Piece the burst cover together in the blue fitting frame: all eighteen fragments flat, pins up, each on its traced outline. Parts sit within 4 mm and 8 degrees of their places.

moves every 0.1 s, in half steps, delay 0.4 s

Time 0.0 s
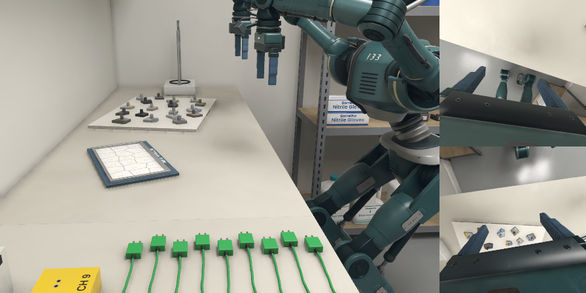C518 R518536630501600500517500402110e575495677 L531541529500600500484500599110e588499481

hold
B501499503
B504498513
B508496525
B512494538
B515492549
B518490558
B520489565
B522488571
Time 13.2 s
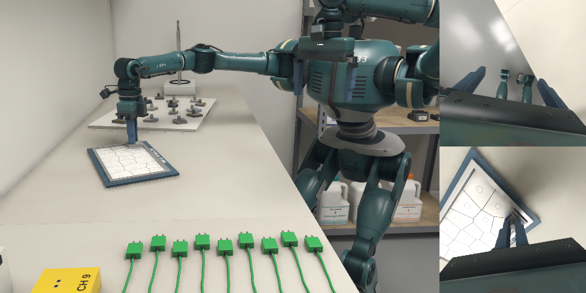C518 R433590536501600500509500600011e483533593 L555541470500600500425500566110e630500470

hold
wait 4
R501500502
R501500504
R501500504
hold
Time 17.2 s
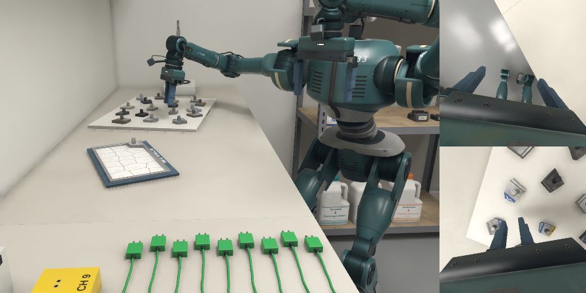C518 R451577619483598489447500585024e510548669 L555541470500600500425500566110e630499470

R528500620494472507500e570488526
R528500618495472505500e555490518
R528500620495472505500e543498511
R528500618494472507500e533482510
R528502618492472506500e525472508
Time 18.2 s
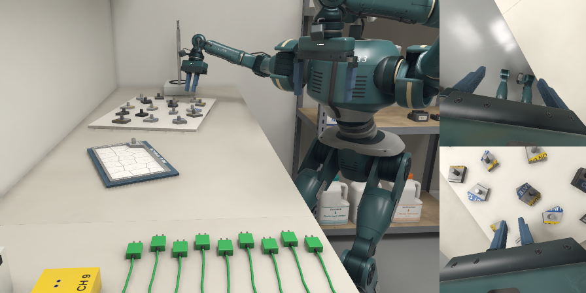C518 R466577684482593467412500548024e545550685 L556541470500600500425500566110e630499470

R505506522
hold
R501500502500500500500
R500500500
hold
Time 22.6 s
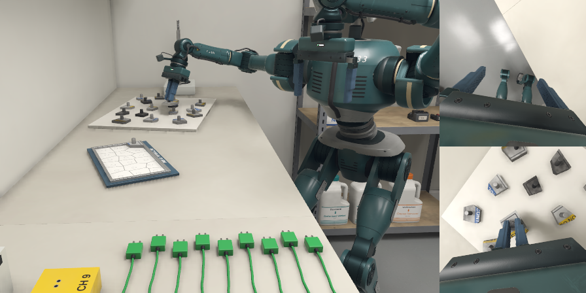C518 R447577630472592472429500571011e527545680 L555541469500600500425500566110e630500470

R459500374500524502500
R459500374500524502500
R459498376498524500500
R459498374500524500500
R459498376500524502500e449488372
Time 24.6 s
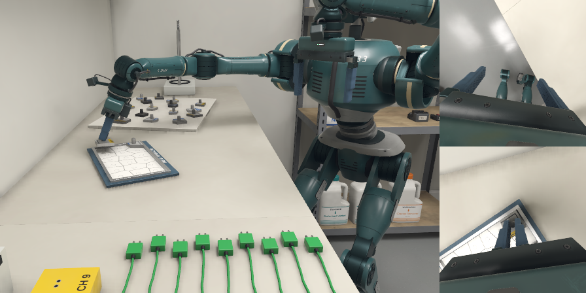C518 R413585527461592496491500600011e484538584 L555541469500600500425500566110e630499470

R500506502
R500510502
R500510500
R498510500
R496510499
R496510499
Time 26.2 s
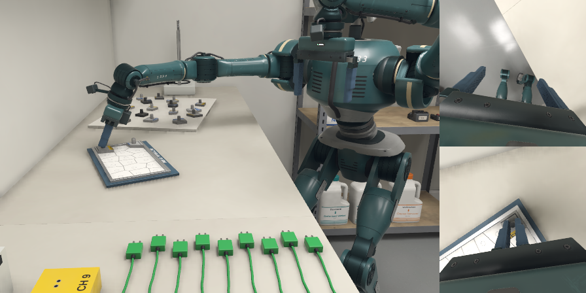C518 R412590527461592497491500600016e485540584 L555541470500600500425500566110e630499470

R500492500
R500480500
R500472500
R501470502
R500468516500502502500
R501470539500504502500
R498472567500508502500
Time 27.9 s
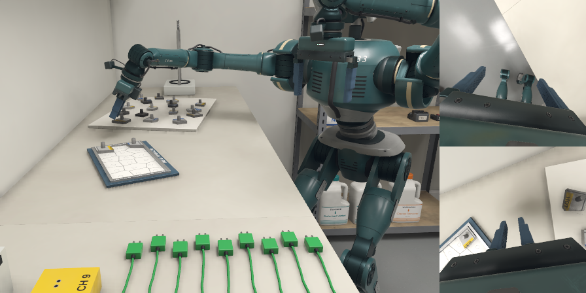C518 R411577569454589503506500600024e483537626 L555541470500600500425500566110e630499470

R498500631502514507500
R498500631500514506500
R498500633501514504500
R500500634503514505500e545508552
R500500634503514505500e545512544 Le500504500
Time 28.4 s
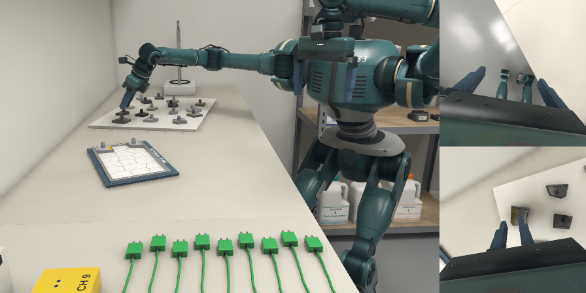C518 R411577601451586509518500598024e493539651 L555541470500600500425500566110e630499470

R500500632503514505500e542510537
R498500633502514507500e539506532
R500500634502514507500e534506527
R500498634503514505500e528508519
R500500632503514505500
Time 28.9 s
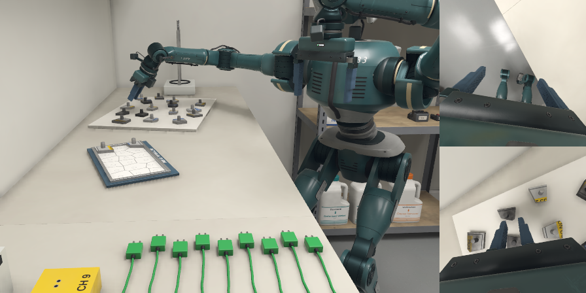C518 R411577641447583518532500595024e506541666 L555541470500600500425500566110e629500470

R500502632503514505500
R501504622505514505500
R500506607505512505500
R500510584503508505500
R501510564501506504500
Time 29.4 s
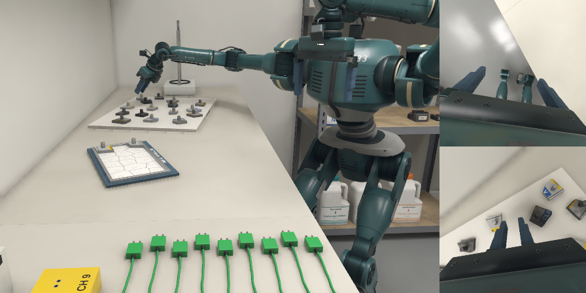C518 R410577674446580526542500591024e514543673 L555541470500600500425500566110e630499469

R499506539501504502500
R499504522502504500500
hold
R500500502
hold
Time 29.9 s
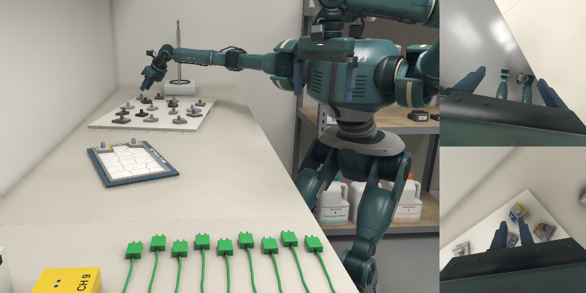C518 R411579705446577533552500585024e514543673 L555541470500600500425500566110e630499469

hold
R490514506
R481528512
R476532513
R478528513
R485522511
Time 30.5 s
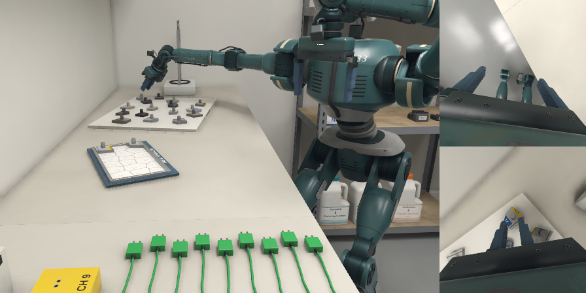C518 R410579708446577535553499584024e513542672 L555541470500600500425500566110e630499469

R490514508
hold
hold
hold
R500500500500500500476
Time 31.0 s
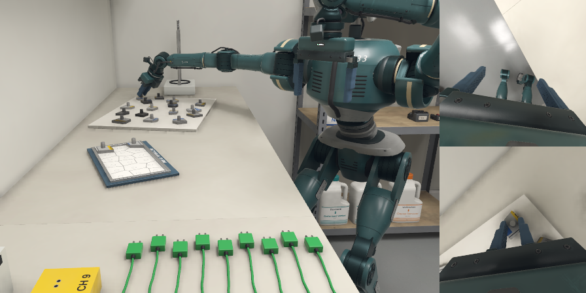C518 R405587711446577535553499585024e505542666 L555541470500600500425500566110e630499469

hold
hold
hold
hold
hold
hold
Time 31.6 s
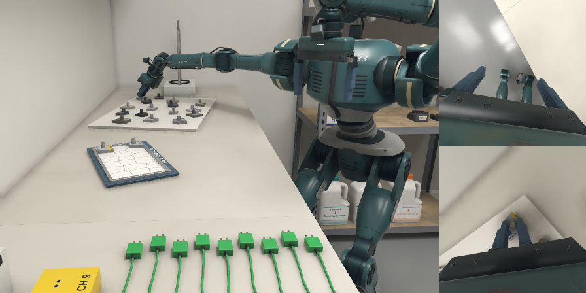C518 R405588711446577535553499585014e504542664 L555541470500600500425500566110e630499469

hold
R500490500
R500476500
R502468500
R500466498500498500500
R500470482500494500500e514506510
R502476459500486500500
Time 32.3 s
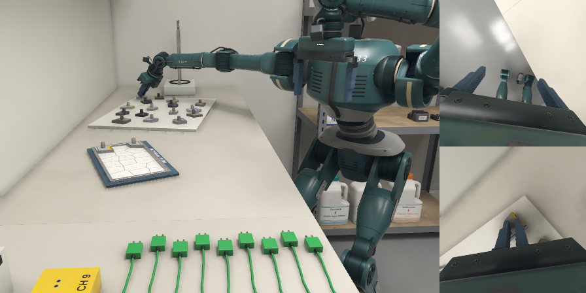C518 R404586711446577535553499585011e504542664 L555541470500600500425500566110e630499469

R502480435500478500500
R504482410500470500500
R506488386500462502500
R508496370500456500500
R509502364498454500500e521514514
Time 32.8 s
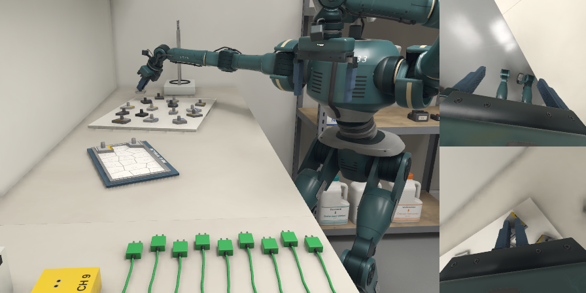C518 R405578705444577530547499588011e507543667 L555541470500600500425500566110e629500469

R510504360498454500500
R509502362498454500500
R509500362499454498500
R509500362498454500500
R512500361500454500500e483502487
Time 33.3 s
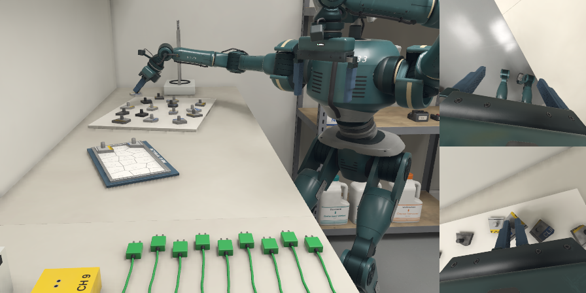C518 R407576673436576508512499599011e516545674 L555541470500600500425500566110e629500469

R513500363500454500500e474504481
R513500365498456500500
R513500363498456500500
R515500366500456500500
R515500366500454500500
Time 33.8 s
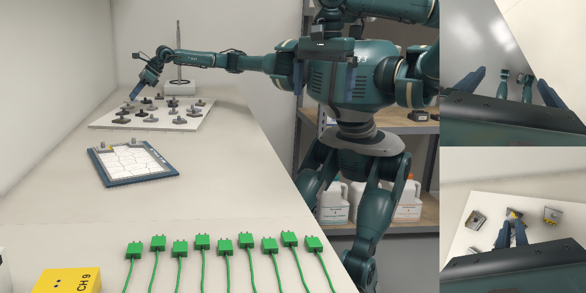C518 R410576635439577481470499595011e514545673 L555541470500600500425500566110e629500469

R514500368500454500500
R514498368500456500500
R516498368500456500500
R518500369500456500500
R518500370500456500500
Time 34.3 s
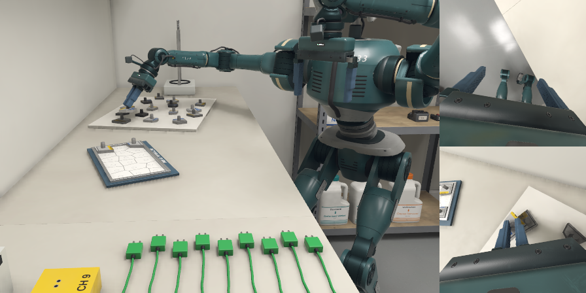C518 R414576599452577457433500574011e504542664 L555541470500600500425500566110e630499469

R518500370500454500500
R517500372498456500500
R517506383498460501500
R516514395500464502500e474494407
R511518416500472500500
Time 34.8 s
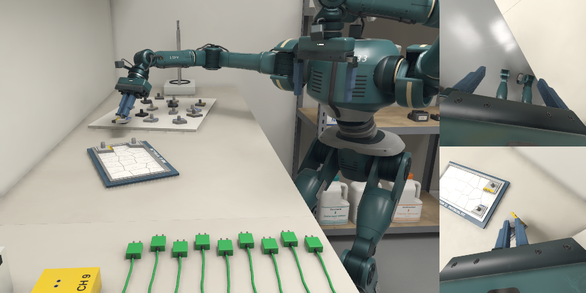C518 R419576563475577442408500540011e490538647 L555541470500600500425500566110e630499469

R507516438500478500500
R505514462500486500500
R503510480500492502500
R502516492
R500524498
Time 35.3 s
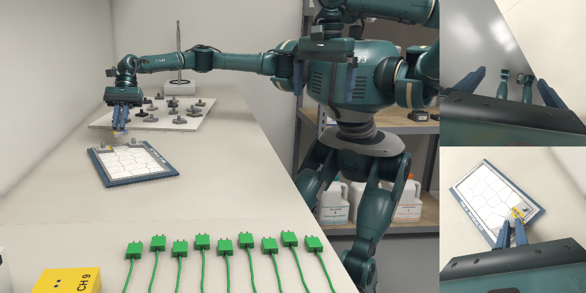C518 R423580535496577436400501507011e482536622 L555541469500600500425500566110e629500469

R500518500
hold
hold
R500500500
R500504500
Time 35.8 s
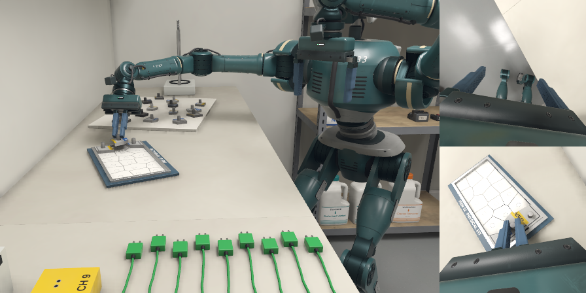C518 R423585531499576436400500502011e481539615 L555541470500600500425500566110e629500470

R500508500
R500510500500500498500
R500510500
R500510502
R499508504
R499508504
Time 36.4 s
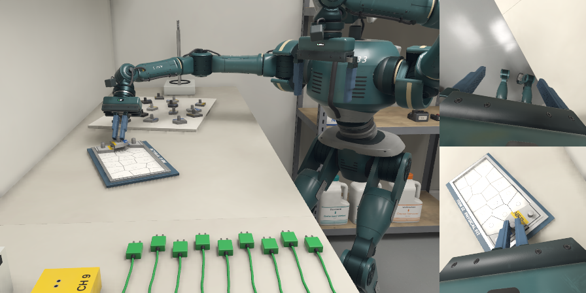C518 R423586530499576435400500502011e481539615 L555541470500600500425500566110e629500469

R500506500
R500504500
hold
hold
hold
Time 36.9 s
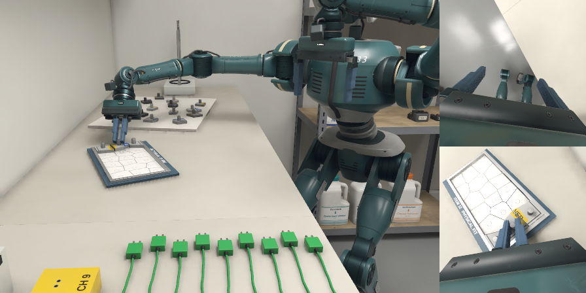C518 R423588531499577436400501502011e481540615 L555541470500600500425500566110e629500469

R500502500502500500513
hold
hold
hold
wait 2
R500490500
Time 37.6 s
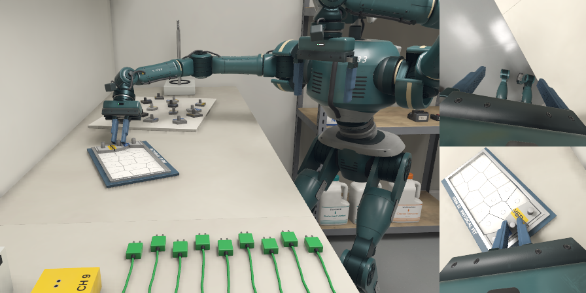C518 R423589531499577436400500502023e481541615 L555541470500600500425500566110e629500469

R500480500
R500472500
R501468502
R508468518502498500500
R516470537506494500500
R525474564510488500500
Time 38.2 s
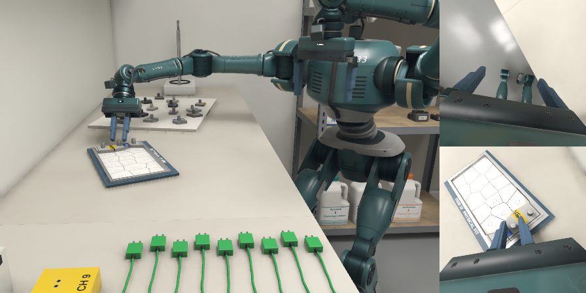C518 R423586531499577436400500502024e481540615 L555541470500600500425500566110e629500469

R536476587515484499500
R545488610518482500500
R552498624520478501500
R554504631522476501500
R554504631522476503500
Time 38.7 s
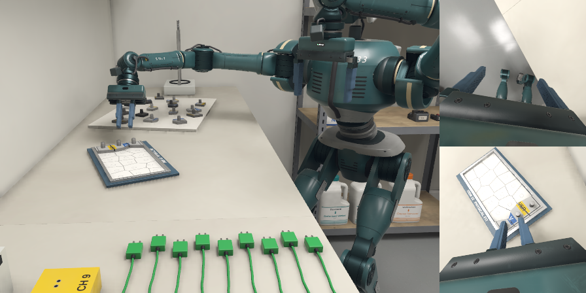C518 R427578541502581441400500496024e482536622 L555541469500600500425500566110e629500469

R552504630521476505500
R552504632521476505500
R551504634523478506500
R551502634523478506500
R552502632521476507500e561528561
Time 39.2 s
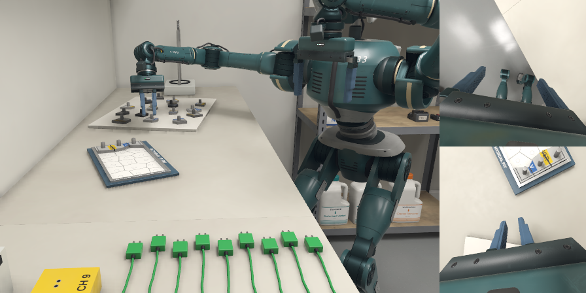C518 R441577575510590458403499476024e490537646 L555541470500600500425500566110e629500469

R550502632521476507500e564532557
R550504632520476509500e572520557
R548504629518476509500e581494557
R546506623518478509500e587472555
R539508609516482510500e585462546
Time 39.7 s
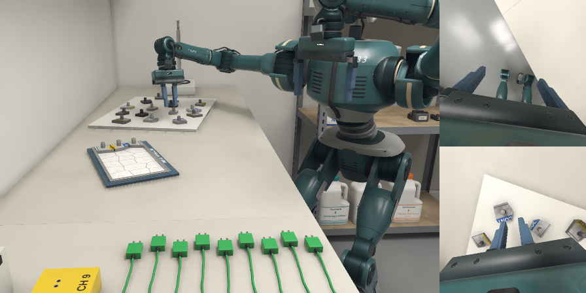C518 R455578611509597479410499456024e505543665 L555541470500600500425500566110e629500469

R532512586513486507500e574458533 Le502498500
R522510561509488506500e555468520
R515508539505492503500
R509506523504496501500
R503504511
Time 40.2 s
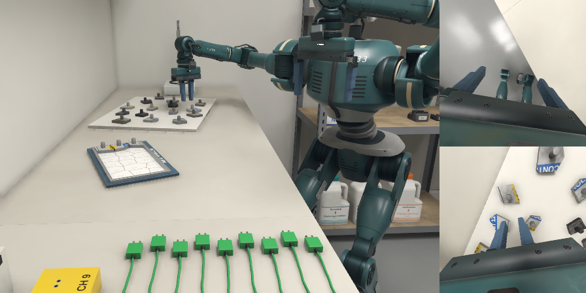C518 R467579643502600496420499440024e528541680 L555541470500600500425500566110e629500469

hold
hold
hold
R500512498500500502500
R500526498
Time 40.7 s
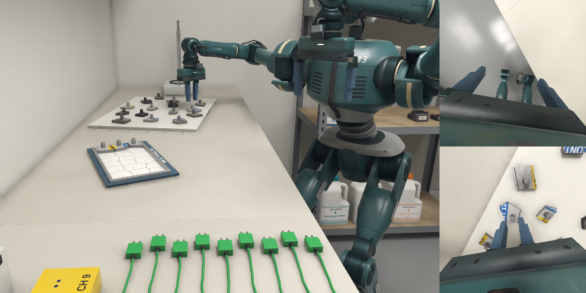C518 R470581651500600500424500435024e536537683 L555541470500600500425500566110e629500470

R500532500
R500530500
R500522500
R500516500
hold
hold
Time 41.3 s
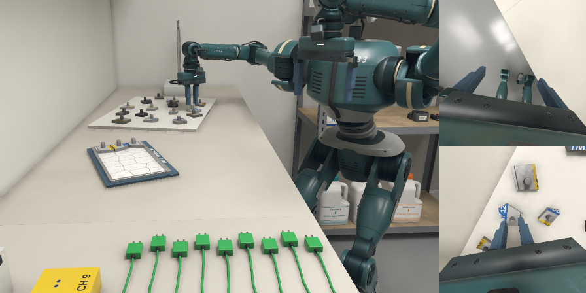C518 R470585651499600500424499435024e537537683 L555541470500600500425500566110e629500470

R500500500500500500476
hold
hold
hold
hold
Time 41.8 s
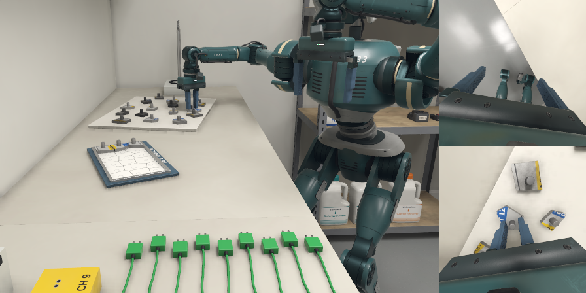C518 R470589651500600500424499435024e537537684 L555541470500600500425500566110e629500470

hold
R500488500
R500476500
R500466500
R500464498500502500500e496500499
R497472487500510500500e488506497
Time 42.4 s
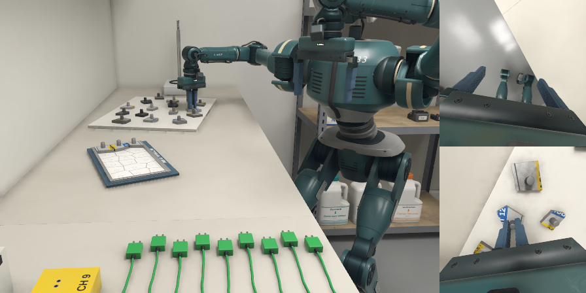C518 R470589651500600500424500435011e537537684 L555541470500600500425500566110e629500470

R492480473500520500500
R486484455500532500500
R482484438500542500500
R480488423500552500500
R477494412500560500500
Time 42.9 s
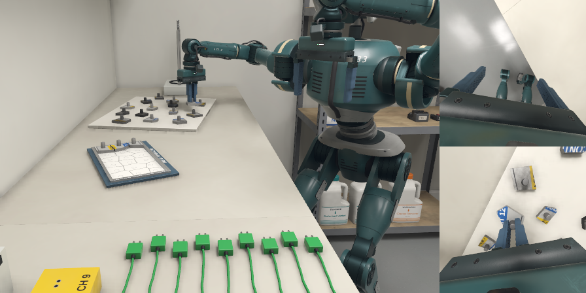C518 R469581650499600500422499438011e536537683 L555541470500600500425500566110e629500470

R476498407500564500500
R476500407500566500500
R477500410500564500500
R477498410498564501500
R475500409500566502500
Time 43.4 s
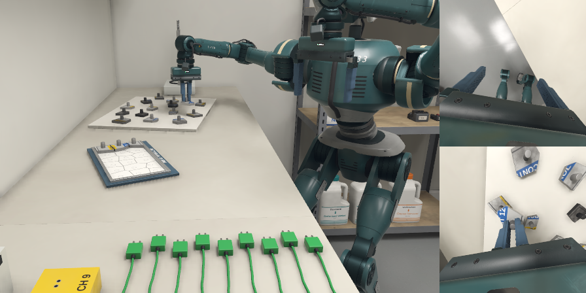C518 R465578635499600500405499469011e523536678 L555541470500600500425500566110e630500469

R475500409500566500500
R478500408500566500500
R477498410500564502500
R478500408500564502500
R477500410500564500500e453508422
